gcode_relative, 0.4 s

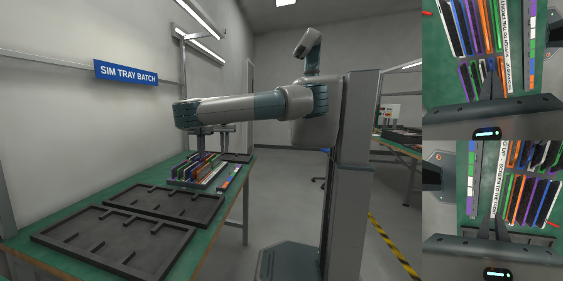R 497 -83 911, 1 0 -100, 100 1 1, 14. L 566 105 922, 0 0 -100, -100 0 0, 2. Base. Camera 152 996 1193, 36 -91 -19, -93 -37 -2

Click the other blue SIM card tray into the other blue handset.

T1 G91 G1 X-46.6 Y44.6 Z-34.4
T2 G91 G1 X0.0 Y-0.1 Z-0.7 A0.0 B0.0 C0.0 S0.0
